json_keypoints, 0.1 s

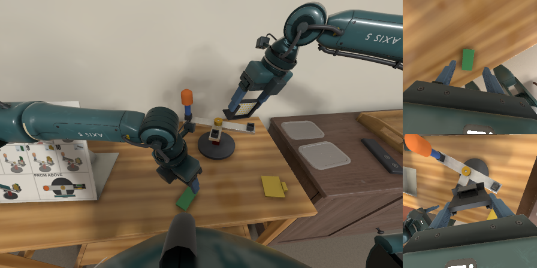R 480 -170 243, 21 28 -94, 35 -91 -20, 84. L 343 13 96, 5 -14 -99, -69 -72 7, 63. Base. Head -6 43. Camera 112 -8 487, 73 -7 -68, -10 -100 0
{"right": {"points": [454.9, -204.5, 355.7, 461.2, -123.0, 253.7, 497.9, -217.9, 233.0]}, "left": {"points": [336.2, 30.6, 214.6, 314.2, -16.5, 98.8, 371.3, 42.9, 93.2]}, "base": [0.0, 0.0, 0.000], "head": [-0.099, 0.750]}

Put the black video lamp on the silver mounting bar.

{"right": {"points": [477.6, -208.8, 355.1, 492.5, -144.9, 244.2, 499.6, -238.0, 231.5]}, "left": {"points": [332.4, 19.4, 192.1, 306.9, -14.9, 72.6, 357.2, 50.6, 71.7]}, "head": [-0.097, 0.750]}
